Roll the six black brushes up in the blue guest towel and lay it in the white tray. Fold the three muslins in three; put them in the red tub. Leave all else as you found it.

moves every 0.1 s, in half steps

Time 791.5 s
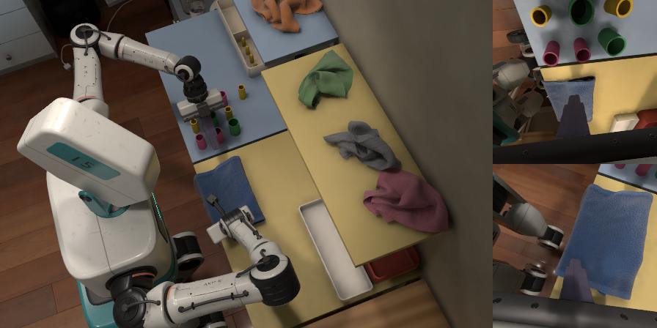C562 R446877398479592532584501554000e487765326 L441854454520586454592500539000e357785506

hold
hold
hold
hold
hold
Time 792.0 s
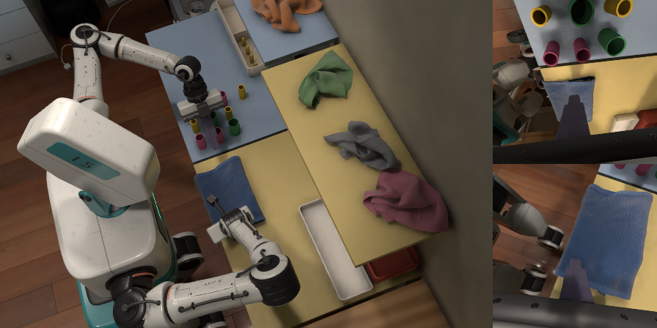C562 R446877398479592532584501554000e487765326 L441854454520586454592500539000e357785506

hold
R501502496e504508493
R500500494e505512488 L500502500498500499510
R501494493500500500500e504510483 L500506497498500499508
R502488494502502501500e505508473 L498508499497500497512
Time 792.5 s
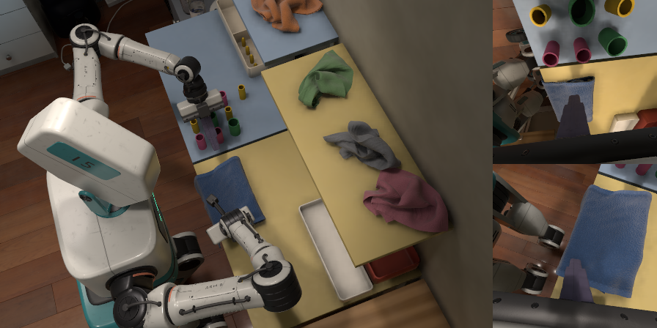C562 R447876397479592532584501554000e488767323 L441855454520586453592500539000e356785506

R504484495504502501500e504508467 L498508496495500496500
R505480494504504501510e502506467 L497512497495500496519
R506478492506504502508 L495514496495502496500
R509478492509506502515 L498514496494502495518
R515478492510506503500 L497514495494502495500
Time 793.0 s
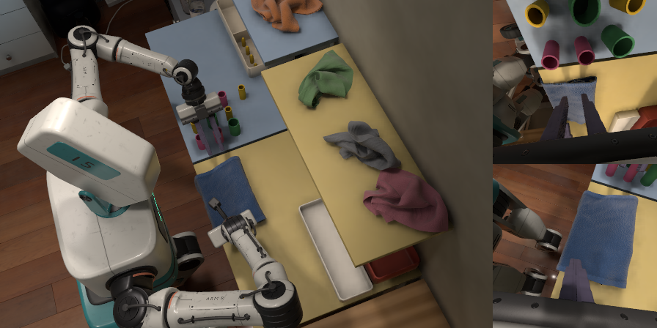C562 R448870395479590539587499550008e488768313 L441859453523582448593498538028e354787505

R522478493510508503528e497510442 L495516496494500495508
R528480495513508503500e496520434 L497516495494500495500
R529484496515510504511e495526432 L497516495494502495508
R530488499515510504500e493526444 L498516496495502493500
R527494502514508502507 L497516497494502495507
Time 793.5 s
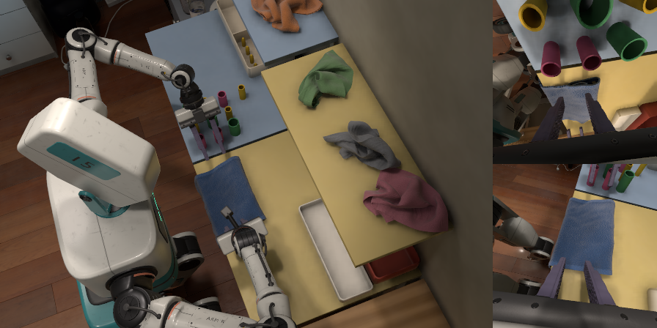C562 R456866394479583551591497542046e487773297 L440863452527578444593495537051e351788505

R525500505514508502500 L497514497494502495500
R523504504513508503504e493532465 L497512497495502496504
R519506503512508502500 L497510497495500496500
R514504502510506501500 L498508496497500497500
R509504502507504498500
